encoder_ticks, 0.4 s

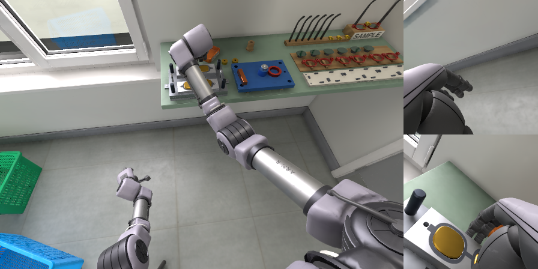R joints 55 7 61 -14 -82 24, 710 -402 870, 0 -6 -100, 85 -53 3, 50, tips 14 14 124, 23 78 125, 5 79 125, -12 43 56, -28 40 51. L joints 40 -14 4 -62 -16 62, 616 80 479, 0 0 -100, -100 0 0, 96, tips 15 12 123, 26 -105 124, 5 -106 125, -16 -106 122, -40 -102 103. Torso joints 288. Base. Camera 211 -41 1384, 38 -31 -87, -62 -78 0
2672,2133,2738,1884,1121,2319,50,14,14,124,23,78,125,5,79,125,-12,43,56,-28,40,51,2506,1889,2097,1345,1868,2750,96,15,12,123,26,-105,124,5,-106,125,-16,-106,122,-40,-102,103,288,0,0,2048

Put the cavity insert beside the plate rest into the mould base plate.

2664,2133,2740,1883,1127,2322,35,18,51,114,21,60,121,5,61,120,-12,43,56,-27,40,51,2506,1889,2097,1345,1868,2750,96,15,12,123,26,-105,124,5,-106,125,-16,-106,122,-40,-102,103,288,0,0,2048
